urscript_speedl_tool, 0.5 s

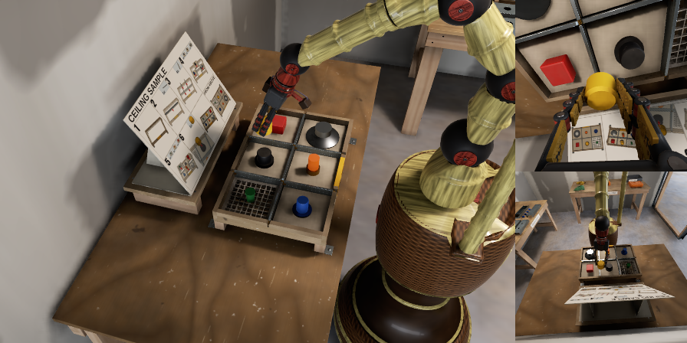R 0 986 1072, -30 94 17, -47 1 -88, 52. Base. Camera 1978, -2 75 66, 100 2 0

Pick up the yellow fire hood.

speedl(in_tool([0.056, 0.102, 0.003, -0.11, 0.00, -0.32]), a=5)
rq_move(172)
set_base([0.000, 0.000, 0.000])
